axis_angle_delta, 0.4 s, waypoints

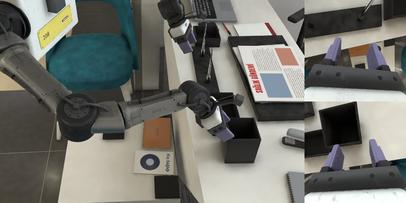R 733 -124 906, 59 23 -78, 36 -93 0, 58. L 508 262 920, 50 3 -87, 6 -100 0, 58. Base. Camera 782 -916 1707, -25 70 -67, 94 35 1

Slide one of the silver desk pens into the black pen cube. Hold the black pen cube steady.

right position: 4.5 0.7 -0.8; rotation: -0.56 0.05 -0.83 0.3; gripper: 2.8
left position: 5.7 -0.7 0.3; rotation: 0.04 -0.99 -0.14 7.8; gripper: 2.8
base: 0.0 0.0 0.0
